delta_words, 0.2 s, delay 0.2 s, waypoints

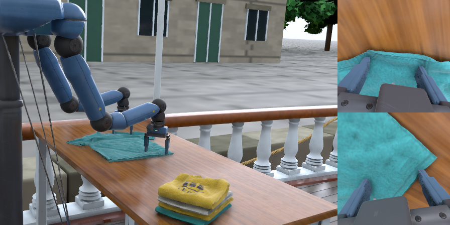R -28 590 1982, 0 100 0, 97 0 -23, 94. L -234 591 2316, 0 100 0, 100 0 5, 91. Base. Camera 612, 1 20 98, 100 -6 0

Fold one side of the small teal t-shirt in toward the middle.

R right 7 up 22 away 2 ccw 5 close 19 L right 18 up 21 near 2 cw 1 close 16 B500500500
